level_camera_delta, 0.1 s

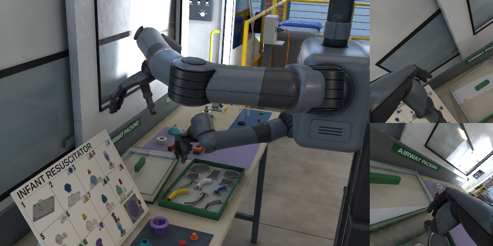R 10 713 1454, -6 99 10, -39 -12 91, 18, tips 17 30 124, 25 64 125, 6 64 125, -13 40 67. L -143 443 1235, 0 100 0, 97 0 -23, 96, tips 17 13 122, 29 -106 123, 6 -107 125, -18 -107 121. Camera 1624, 1 37 93, 100 -3 0

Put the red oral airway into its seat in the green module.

R503500552501509499500t500499500i500500500m500500500r500500500 L500500500
